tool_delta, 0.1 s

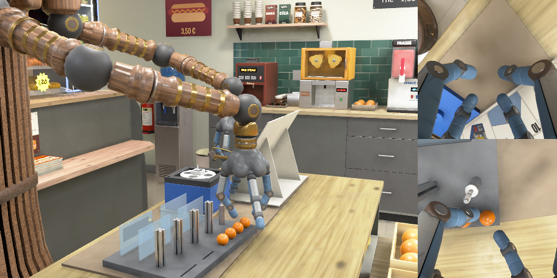R 97 424 1206, 0 100 0, 98 0 19, 39, tips 0 -30 179, 146 0 157, 0 28 178, -142 0 162. L 91 406 1796, 0 100 0, 41 0 91, 54, tips 0 36 179, 37 0 179, 0 -37 179, -36 0 179. Base. Camera 493, 0 18 98, 100 1 0

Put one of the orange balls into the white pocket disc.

R500500513500500500502t500499500i500500500m500502501r496500497 L500500500500500500501t500501500i501500499m500500500r500500500 B500500500
